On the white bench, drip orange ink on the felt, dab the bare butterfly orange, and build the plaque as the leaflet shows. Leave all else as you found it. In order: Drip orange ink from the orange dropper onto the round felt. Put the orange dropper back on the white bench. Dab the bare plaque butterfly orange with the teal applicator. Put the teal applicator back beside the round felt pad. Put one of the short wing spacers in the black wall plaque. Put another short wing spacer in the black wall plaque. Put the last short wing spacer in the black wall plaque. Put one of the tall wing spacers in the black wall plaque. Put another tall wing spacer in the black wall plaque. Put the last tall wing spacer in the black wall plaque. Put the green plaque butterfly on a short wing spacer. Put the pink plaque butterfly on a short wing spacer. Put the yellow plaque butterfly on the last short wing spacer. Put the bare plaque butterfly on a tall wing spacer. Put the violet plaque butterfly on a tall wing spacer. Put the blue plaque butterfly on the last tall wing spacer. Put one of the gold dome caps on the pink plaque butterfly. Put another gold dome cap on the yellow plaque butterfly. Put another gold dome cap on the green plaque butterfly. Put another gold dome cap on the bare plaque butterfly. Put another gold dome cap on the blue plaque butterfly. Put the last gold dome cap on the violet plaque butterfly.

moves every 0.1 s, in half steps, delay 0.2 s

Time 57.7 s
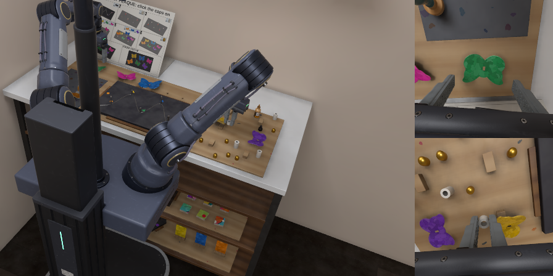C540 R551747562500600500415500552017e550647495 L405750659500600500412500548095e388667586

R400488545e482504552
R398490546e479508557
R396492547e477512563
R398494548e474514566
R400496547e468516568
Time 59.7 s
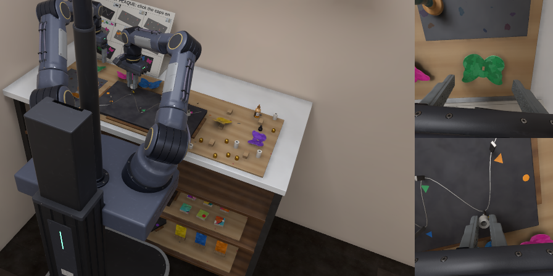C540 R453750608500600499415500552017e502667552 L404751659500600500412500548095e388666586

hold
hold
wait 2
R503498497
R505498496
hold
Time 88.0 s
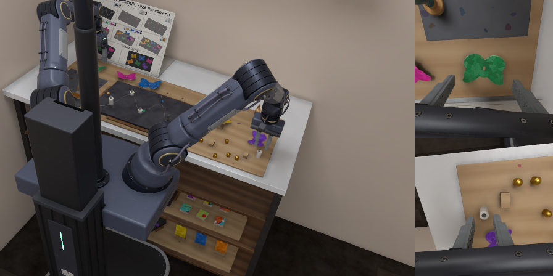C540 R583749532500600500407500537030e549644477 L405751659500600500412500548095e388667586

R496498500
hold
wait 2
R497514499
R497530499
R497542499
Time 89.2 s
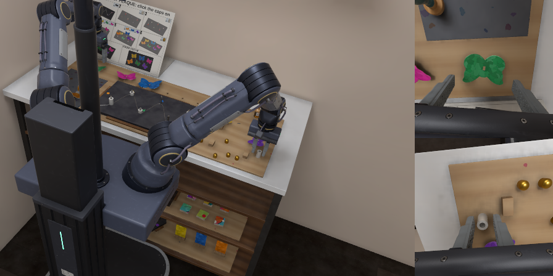C540 R582758532500600500407500537030e554647480 L405751659500600500412500548095e388667586

hold
R499498498500500500483
hold
hold
R500500500
hold
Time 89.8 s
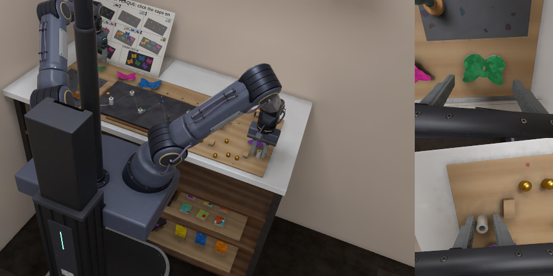C540 R582760532500600500407500537025e555648480 L405750659500600500412500548095e388666586

hold
R499500498
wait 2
R494476500
R484452504
R453440516e466470490
R423442528
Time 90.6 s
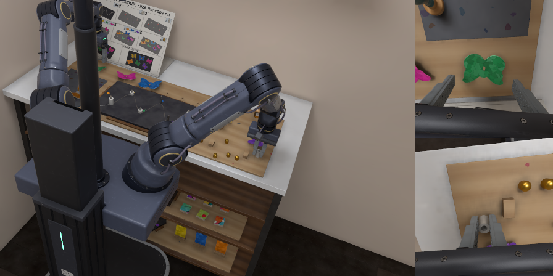C540 R582758532500600500407500537017e554647480 L405751659500600500412499548095e388667586

R402452536
R395464539
R390476538
R393482539
R389484541
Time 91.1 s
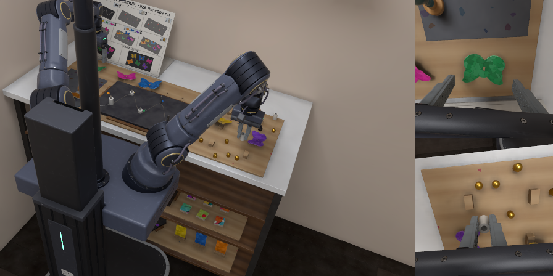C540 R562745539500600500407500537017e544639479 L405751659500600500412500548095e388667586

R391486540
R393490539e506506538
R393494539e510512548
R389496541
R389498541
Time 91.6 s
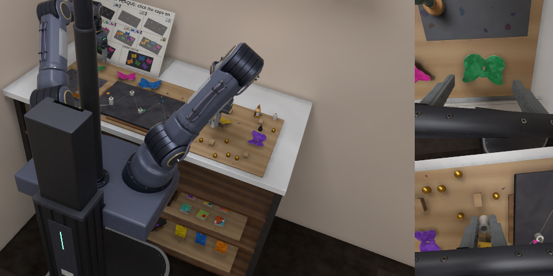C540 R534741550500600500407500537017e541638486 L405750659500600500412500548095e388666586

R389500541
R393502539
R404504535
R421508529
R451516517e492518550
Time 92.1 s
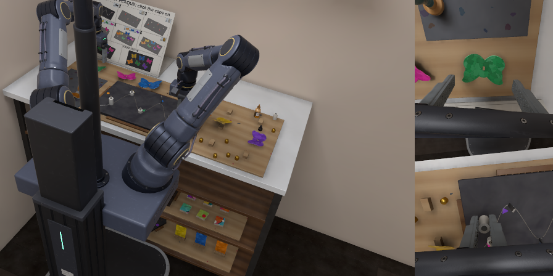C540 R505741561500600500407500537017e539641504 L405751659500600500412500548095e388666586

R479520506
R497514499
hold
hold
hold
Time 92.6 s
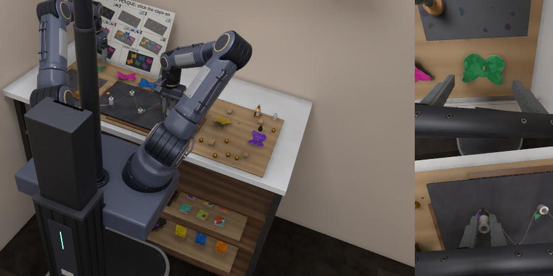C540 R493745565500600500407500537017e537644515 L405751659500600500412500548095e388666586

hold
hold
R503498497
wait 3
R501502497
R500504496
R500506494
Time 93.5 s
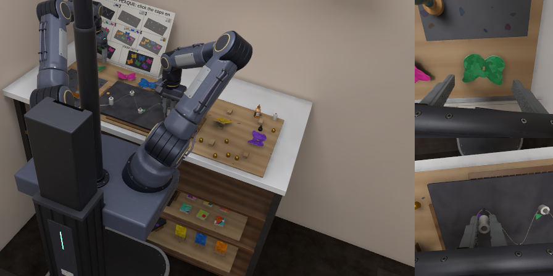C540 R494745565500600500407500537017e537644514 L405751659500600500412500548095e388666586

R500506494502500499500
R499504496
R499504498
R501504497
R501506497
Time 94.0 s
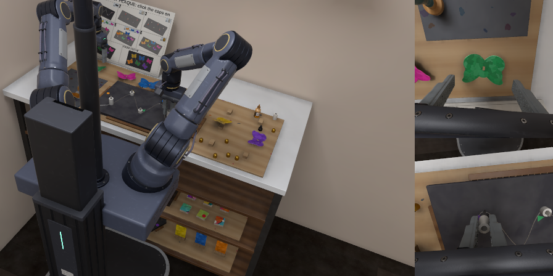C540 R494747564500600501407500537017e537644515 L405751659500600500412500548095e388666586

R501506497
R501508497
R501510497
R499510498
R499508498
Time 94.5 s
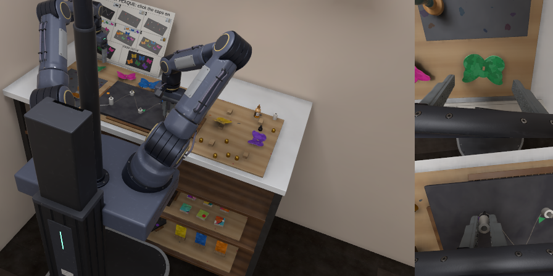C540 R494748564500600501407500537017e537645516 L405751659500600500412500548095e388666586

R501508497
R501510497
R499510498
R500510500
R501510497
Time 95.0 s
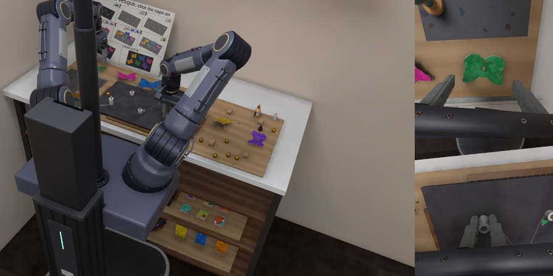C540 R494751564500600501407500537017e537646517 L405751659500600500412500548095e388666586

R501510497
R501508497
R499508498
R499510498
R501508497500500500513
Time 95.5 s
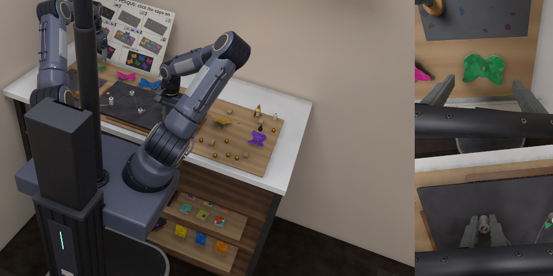C540 R494754564500600501407500537017e537647519 L405751659500600500412500548095e388666586

R501504497
hold
hold
hold
hold
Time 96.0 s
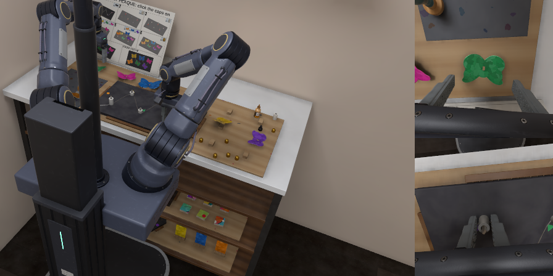C540 R494756564500600501407500537029e536647520 L405751659500600500412500548095e388666586

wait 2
R499474498
R504448499
R516434502
R535434508e515484451
R566446515502500499500e523490448
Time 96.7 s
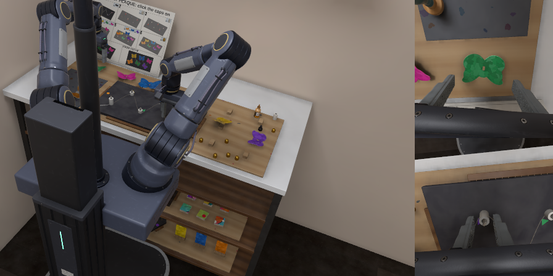C540 R494749564500600501407500537030e536645517 L405751659500600500412500548095e388666586

R596460521506500498500e526496451
R611474526506500498500
R613482525506500498500
R613488527506500498500
R613492527506500498500
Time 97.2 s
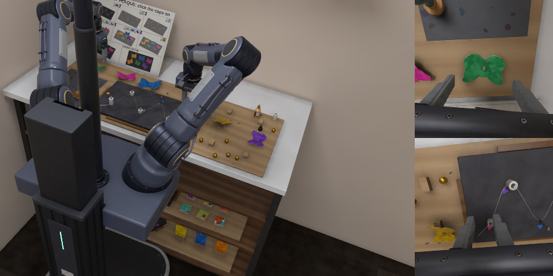C540 R516738570501600504407499537030e542642504 L405750659500600500412500548095e388666586

R613496527505500496500
R615498526507500495500
R613500527507500495500
R615502526507500497500e534534506
R615504526506500498500e538538509
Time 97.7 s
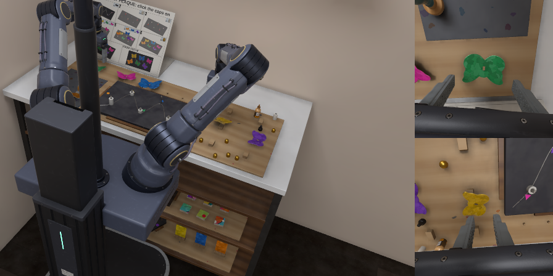C540 R546736578503600509407500536030e548646500 L405751659500600500412500548095e388666586

R615506526506500498500e536542514
R611508526507500495500e531544520
R612510528507500495500
R614514529507500497500
R613518527507500497500
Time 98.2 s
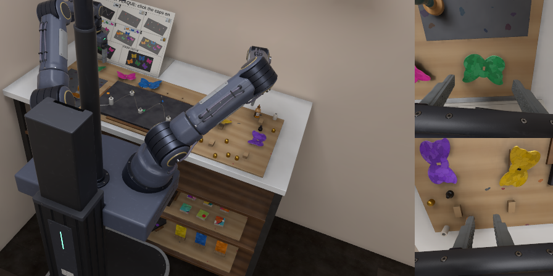C540 R576738585505599514407500536030e557655503 L405751659500600500412500548095e388667586

R609524526
R599528524505502496500
R574534519
R547532512
R522520507
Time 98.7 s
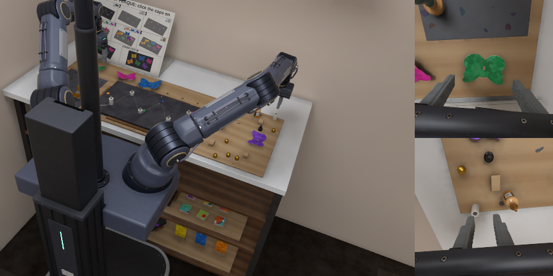C540 R604744593507598519407500537030e564672512 L405751659500600500412500548095e388666586

hold
R497498499502500499500
hold
R497500499
R499512503
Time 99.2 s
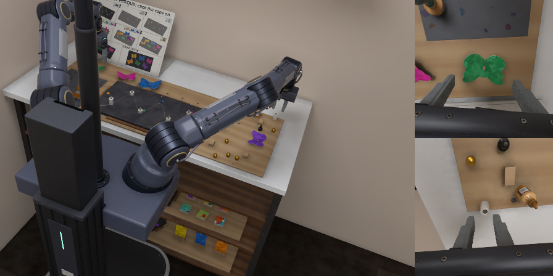C540 R608748594507598519407500537030e565678515 L405750659500600500412500548095e388666586

R497528503
R497540503
R498544501
R500536500
R497524499
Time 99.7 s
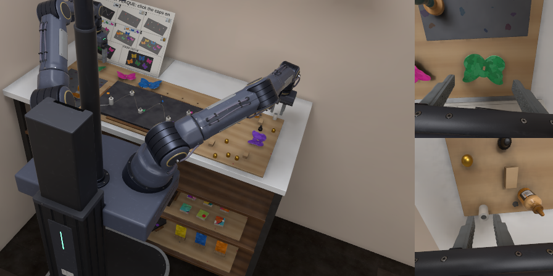C540 R608755595507598519407500537030e566680516 L405751659500600500412500548095e388666586

R497508499
R499502496
hold
R499498498500500500483
hold
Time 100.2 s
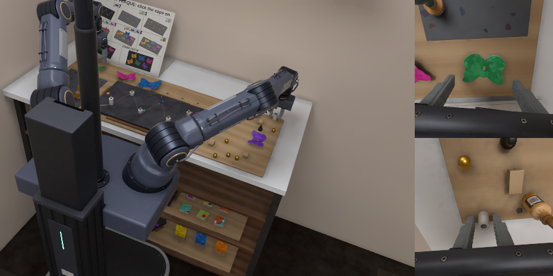C540 R608759595507598519407500537030e566683517 L405750659500600500412500548095e388666586

hold
hold
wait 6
R497498497
hold
hold
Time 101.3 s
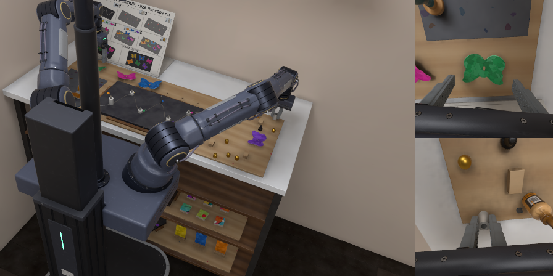C540 R608759595507598519407500537016e566683517 L405751659500600500412500548095e388666586

hold
R497476499
R496450500e498488494
R489428498e493472492
R475424497e488460492
R444430500
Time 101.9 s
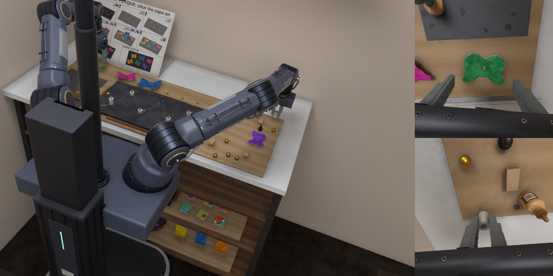C540 R608755595507598519407500537016e566681516 L405750659500600500412500548095e388666586

R416444500
R400462502
R394470503
R393480501
R393484501
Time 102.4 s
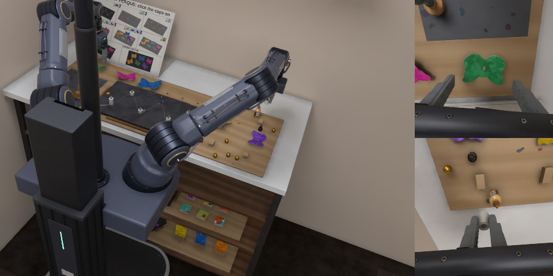C540 R592739595508598520407500537016e561666511 L405751659500600500412500548095e388666586

R389488500e473468497
R389490500e475474501
R389492500e474476506
R391494501
R391496501
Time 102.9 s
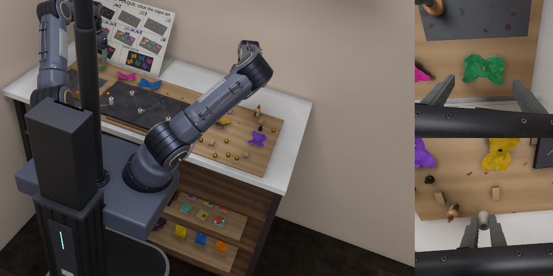C540 R564736596508598519407500537016e553655509 L405751659500600500412500548095e388666586

R391498501
R391500501
R390502500
R393504501e473496530
R391506501e471500537
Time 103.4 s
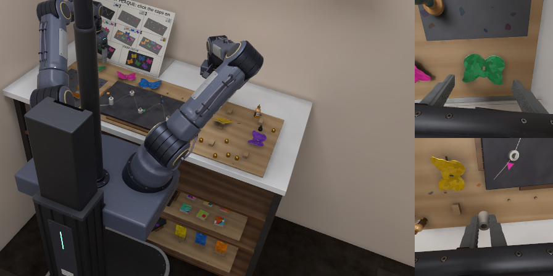C540 R535735596508598519407500537016e545649513 L405751659500600500412500548095e388666586

R391508501e466502539
R390508500e461502543
R390512500
R395514500
R408522501
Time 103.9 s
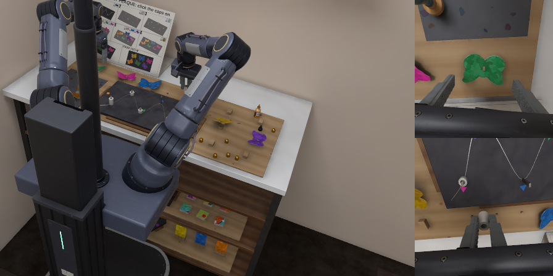C540 R506737597508598519407500537016e536648522 L405751659500600500412500548095e388667586

R427524500
R459526499
R484522498
R497514497
R501504497
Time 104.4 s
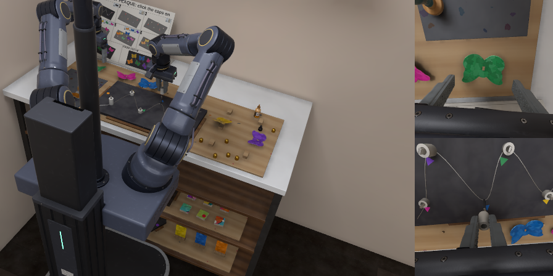C540 R485743597508598519407500537016e525650531 L405751659500600500412500548095e388666586

hold
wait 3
R504498499
hold
hold
R501500497
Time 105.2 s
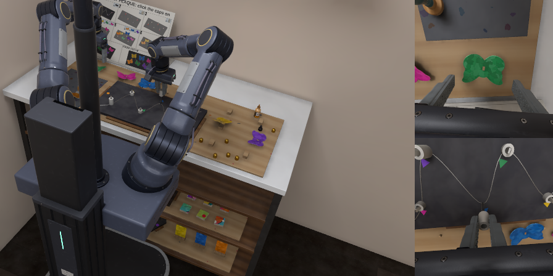C540 R485745597507598519407500537016e525651532 L405751659500600500412500548095e388666586

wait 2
R501502497
R499504498
R499504498
R499504498
R501504497
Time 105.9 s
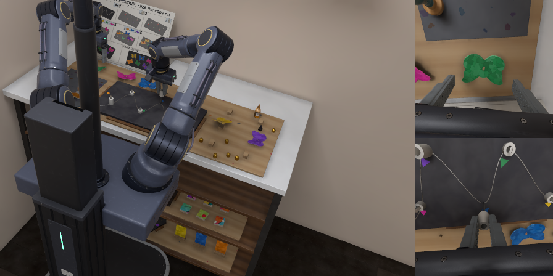C540 R485746597507598519407500537016e525651533 L405751659500600500412500548095e388666586

R501504497
R501504497
R501506497
R501506497
R501508497
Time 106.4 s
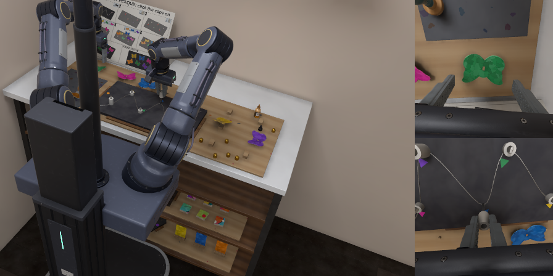C540 R485747597507598519407500537016e525651533 L405751659500600500412500548095e388666586

R501508497
R499510498
R499510498
R501508497
R501508497
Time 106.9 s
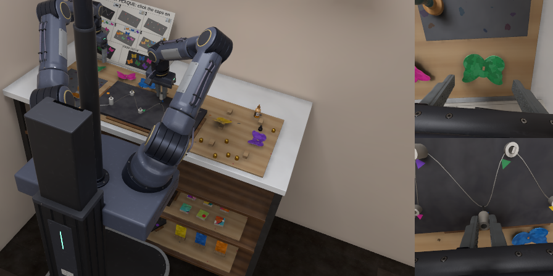C540 R485749597507598519407500537016e525652534 L405751659500600500412500548095e388666586

R501510497
R501510497
R501508497
R501508497e507512508
R502510499e505512509
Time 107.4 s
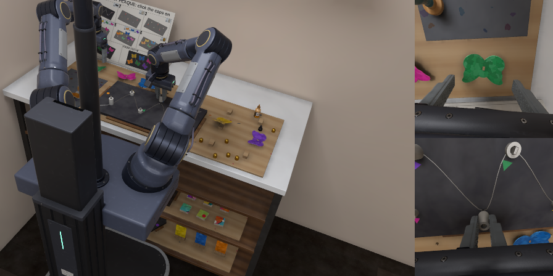C540 R485752597507598519407500537016e524653535 L405751659500600500412500548095e388666586

R502510499
R499508498500500500513
R499506498
hold
hold
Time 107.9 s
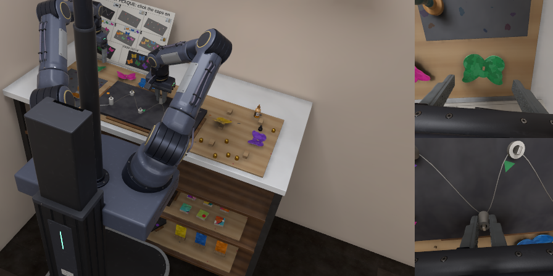C540 R485755597507598519407500537016e525655537 L405751659500600500412500548095e388666586

hold
hold
hold
hold
R501476497 L500512496
R505452496 L499530492
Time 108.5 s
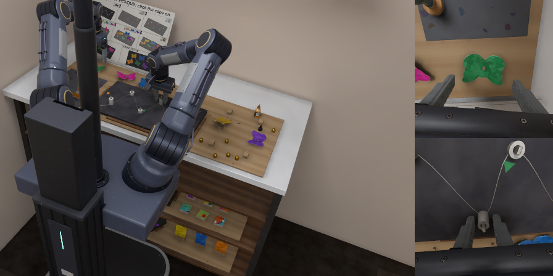C540 R485755597507598519407500537029e525655537 L405751659500600500412500548095e388666586

R523434487 L497542493
R545428478498502501500 L498544494500498500500
R569436469497504503500 L500536496
R586454462495506504500e549480434 L501522497500500500483
R597468456495506504500e549486434 L501510497
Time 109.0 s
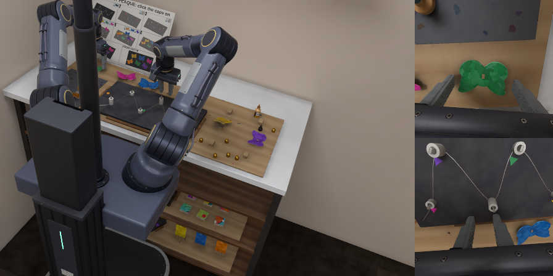C540 R491741595507598519407500538029e528649529 L404760658500600500412500547095e387669587

R597476456494506502500e542488437
R600482455493506503500
R599488455493508503500 L501498497
R600490455493508503500
R599492455494506502500 L501498497502500499497
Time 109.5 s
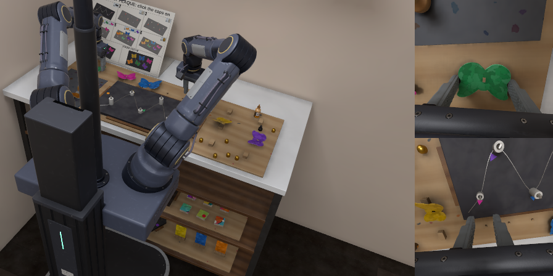C540 R516734584505599513410499543029e540644511 L404762658500600500412500548080e388671588

R601494456494506502500
R602498454494508502500 L499498498
R600500455493508503500
R600500455493508503500e523510470
R601500456494508502500
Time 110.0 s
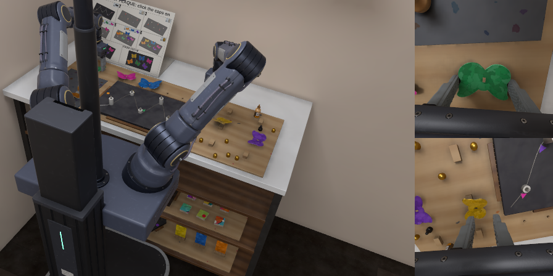C540 R543733573503600508413499549029e544642498 L404762658500600501412500548080e387670588

R600504455494508502500
R597504456494506502500
R593506458494506502500
R575506467496504501500
R553506475497502499500
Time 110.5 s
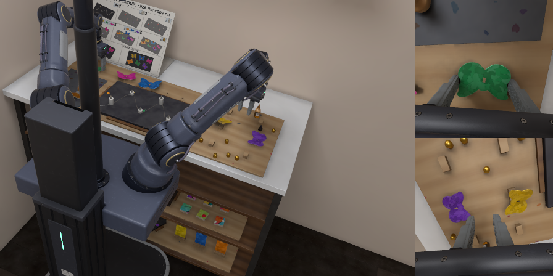C540 R569734562500600502416499554029e549645491 L404762658500600501412500548080e387670588

R527502485
hold
R499498498500500500500
hold
hold
hold
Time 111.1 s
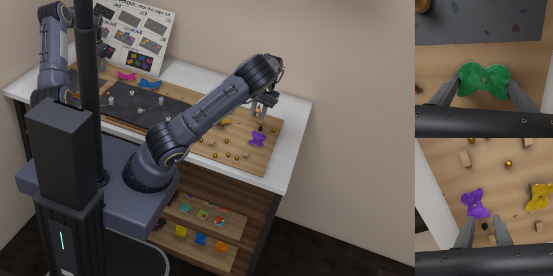C540 R579735558500600500417500555029e552647490 L404762658500600501412500548080e387670588

R497498499 L501498497
R496498500
hold
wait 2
L502478495
L509456486
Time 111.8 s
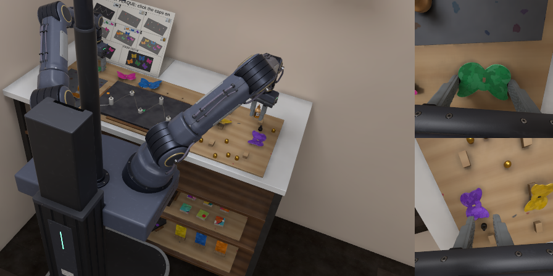C540 R578735558500600500417500555029e552647490 L405762658500600501412500548080e387670588

L528446461500502500500
L546450437500504500500
L560460421500506500500
L563468413500508500500
L564478411498508501500
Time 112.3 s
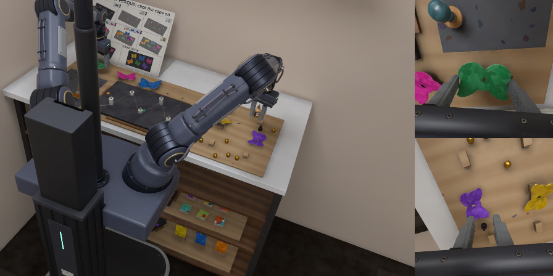C540 R578735558500600500417500555029e552647490 L412752649500600501413499549080e388661583

L565482413498506501500
L566486410500508500500
L564490411500508500500
L565492413499508498500
L567494412499508498500
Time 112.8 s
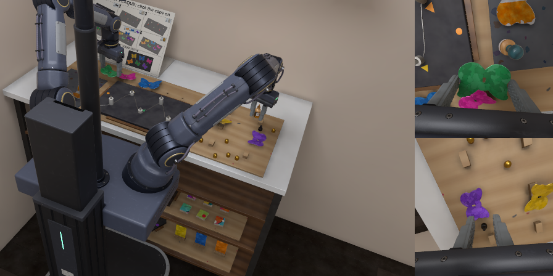C540 R578735558500600500417500555029e552647490 L429747626499600501417499555080e392647571

L566496410500508500500
L568498409498508501500
L568500409498508501500e525488486
L566502410499506498500
L564504411499506498500
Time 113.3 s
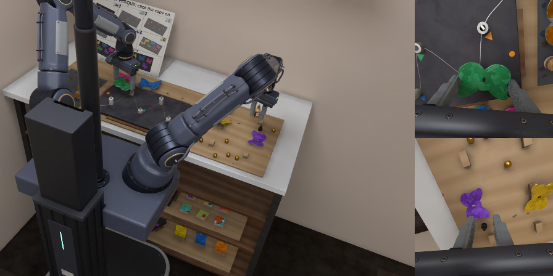C540 R578735558500600500417500555029e552647490 L447746603499600501421499561080e397641564

L562506412500508500500
L556512423500506500500
L544516438499504498500
L525520465
L509522486
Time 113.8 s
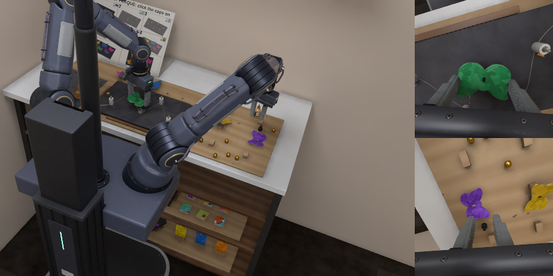C540 R578735558500600500417500555029e552647490 L464748582499600501424499565080e407639561

L499514496
L497504499
hold
hold
hold
hold
